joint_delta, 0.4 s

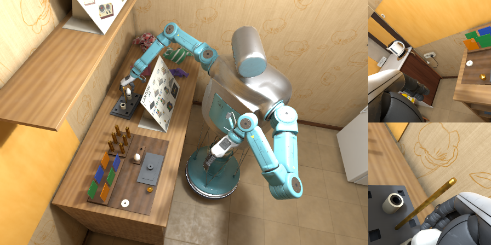R joints 73 94 -108 89 57 -17 48, 359 -625 94, 0 0 -100, 92 -40 0, 29, tips 15 24 125, 24 68 125, 6 68 126. L joints 84 44 -51 140 69 -115 80, 376 171 387, 0 0 -100, -100 0 0, 96, tips 15 12 123, 21 -106 124, 4 -106 125. Torso joints 377. Base. Camera 807 391 1271, -41 -41 -82, -77 63 7

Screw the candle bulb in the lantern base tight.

R516498487522389452661483t502517495i498493498m500493497 B500500500
